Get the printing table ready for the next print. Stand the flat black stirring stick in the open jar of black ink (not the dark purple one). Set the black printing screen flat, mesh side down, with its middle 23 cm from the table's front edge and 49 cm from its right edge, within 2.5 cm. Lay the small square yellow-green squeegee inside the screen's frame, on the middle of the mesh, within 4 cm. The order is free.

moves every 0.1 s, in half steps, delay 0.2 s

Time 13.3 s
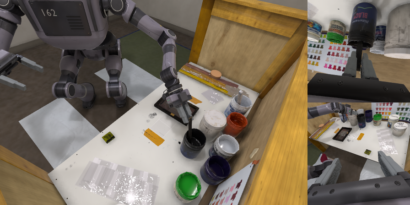C549 R387596362585551488485503401094e304612411 L542633339541557428587500549040e522597451

hold
hold
hold
hold
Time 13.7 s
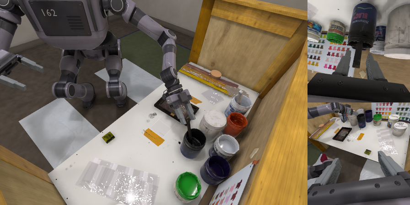C549 R387596362585551488485503401094e304612411 L542633339541557428587500549040e522597450

L498498502
L496494508
L491486516502500500504
L483474527
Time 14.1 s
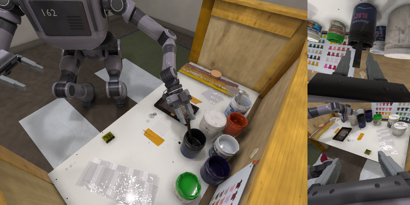C549 R387596362585551488485503401094e304612411 L542633339541557428587500549040e522597451

L478464537500500502506
L476466543496496510500
L476472539493492520500
L478486531490486532500
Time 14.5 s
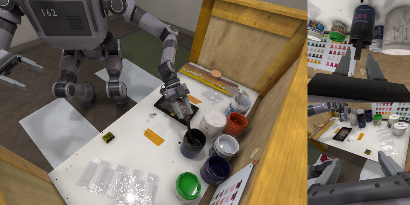C549 R387596362585551488485503401094e304612411 L538627346540557428587501550041e527590458

L483500523486482541500
L485510521486478547500e499504526
L485514519485476551500e495514526
L485516519487476553500e493518526
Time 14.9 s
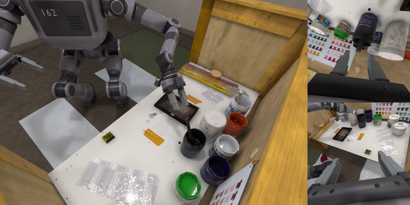C549 R387596362585551488485503401094e304612411 L534625352533560428577527558046e528587464

L485518521489476552500
L485518523491476552500
L485518525493474554500
L485518527495472554500
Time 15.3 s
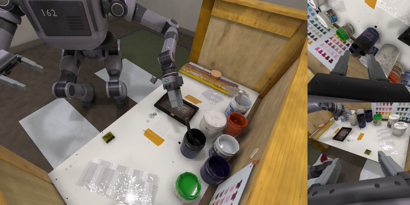C549 R387596362585551488485503401094e304612411 L530628357522565427549558566046e526591470

L483522529495472554500
L485522529497472554500
L484522531499472554500
L484524535503472552500
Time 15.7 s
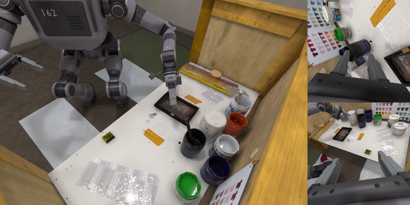C549 R387595362585551488485503401094e304612411 L527633363510568428507572569046e522598476

L482526539505472552500
L484526541505474552500
L484530545505474552500e466530532
L485534551507474554500e464528534
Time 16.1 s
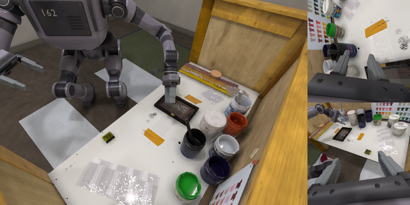C549 R387596362585551488485503401094e304612411 L523638371497571430465565568046e517603482

L487534557509476555500e466520536
L491538566511480553500e468516538
L490540572512484551500
L494544580510492549500
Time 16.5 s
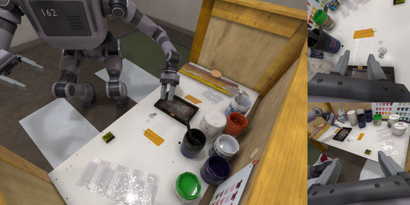C549 R387595362585551488485503401094e304612412 L520645383481571432431539561046e509608490

L496546584508498544500
L500544580504504536500
L500536572501508526500
L501526554499510516500
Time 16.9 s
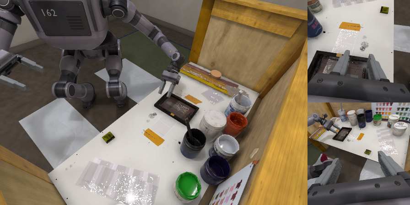C549 R387596362585551488485503401094e304612411 L519654400460565435419509558046e503610497

L500518534500508510500
L501508514
hold
hold
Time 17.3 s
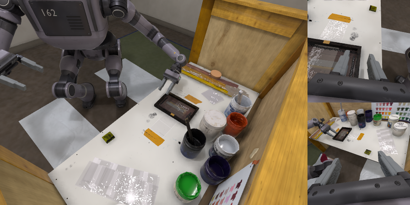C549 R387596362585551488485503401094e304612411 L519659410450559437422501563046e502610499

L500512498
L496524498
L494540498500498500500
L494550498500498500496
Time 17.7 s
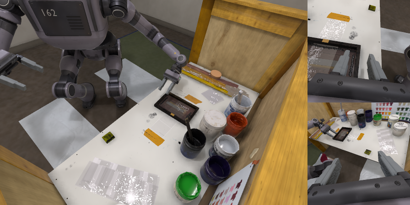C549 R387596362585551488485503401094e304612411 L519661410449559437422500563046e502611498

L496550498
L500540500500498500494
L500528500
L500518500
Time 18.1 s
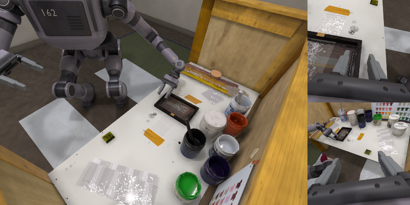C549 R387596362585551488485503401094e304612411 L518671409450559437422500562040e500614495

hold
hold
L500500500500500498460
hold
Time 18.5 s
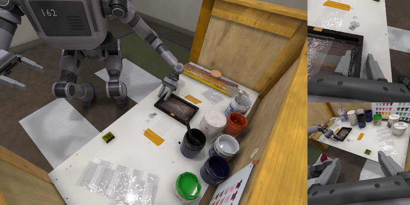C549 R387595362585551488485503401094e304612411 L518674409450559437421500562040e500615494

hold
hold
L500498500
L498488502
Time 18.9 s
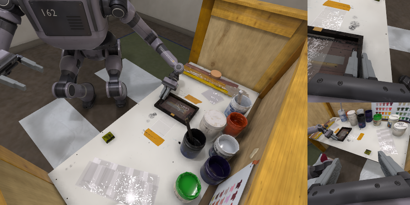C549 R387596362585551488485503401094e304612411 L518674409450559437421501562013e499615494

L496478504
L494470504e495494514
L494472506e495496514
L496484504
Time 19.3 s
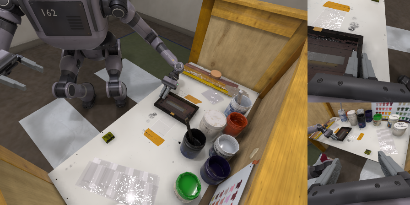C549 R387595362585551488485503401094e304612411 L517671410451560437421500562013e499614496

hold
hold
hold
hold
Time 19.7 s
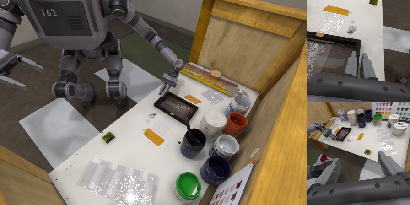C549 R387596362585551488485503401094e304612411 L517668411451560437421501562014e499614498

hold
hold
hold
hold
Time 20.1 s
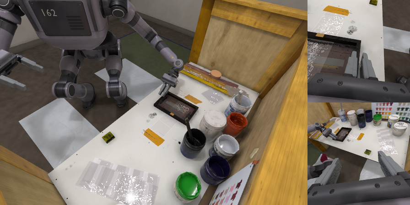C549 R387595362585551488485503401094e304612411 L517668411451559437421501562014e499614498

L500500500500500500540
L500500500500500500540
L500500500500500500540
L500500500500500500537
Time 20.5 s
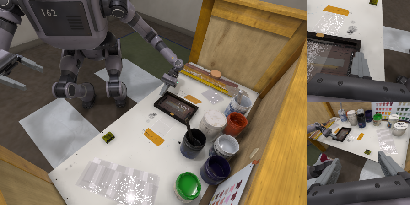C549 R387595362585551488485503401094e304612411 L517668411451559437421501562000e499614498

hold
hold
L500504500
L500510498
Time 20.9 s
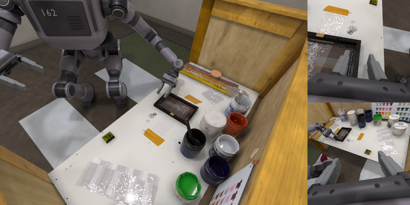C549 R387596362585551488485503401094e304612411 L517668411451559437421501562046e499614498

L502516498500498500495
L502524498
L502526498500500500494
L502520498
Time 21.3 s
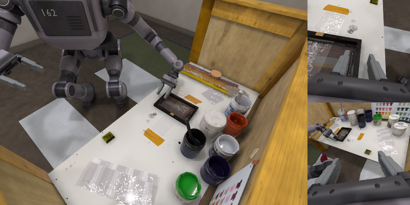C549 R387596362585551488485503401094e304612411 L517671410451559436421501561046e498615496

L500510500
hold
L500500500
L500500500500500500460
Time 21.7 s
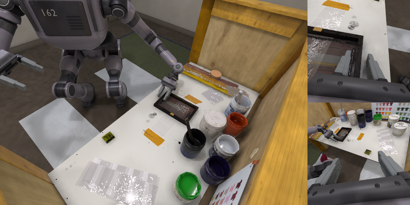C549 R387596362585551488485503401094e304612411 L517674410451559436421501561040e498616495

hold
hold
hold
L500498500
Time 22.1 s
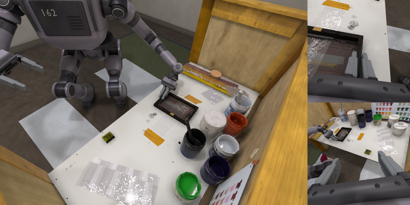C549 R387596362585551488485503401094e304612411 L517674410451559436421501561013e498616495

L498488502
L496478504
L494470504500500500500
L494472504
